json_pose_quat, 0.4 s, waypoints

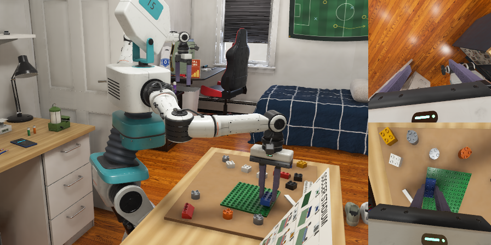R 257 -637 56, 0 0 -100, -56 83 0, 30. L 477 402 267, 0 0 -100, 0 -100 0, 128. Base. Camera -487 -1432 610, 45 85 -28, 88 -47 1
{"right": {"position": [0.257, -0.637, 0.056], "rotation": [0.000, -0.295, 0.956, 0.000], "gripper": 0.030}, "left": {"position": [0.477, 0.402, 0.267], "rotation": [0.000, -1.000, -0.001, 0.000], "gripper": 0.128}, "base": [0.000, 0.000, 0.000]}

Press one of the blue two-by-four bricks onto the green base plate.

{"right": {"position": [0.256, -0.639, 0.050], "gripper": 0.000}}
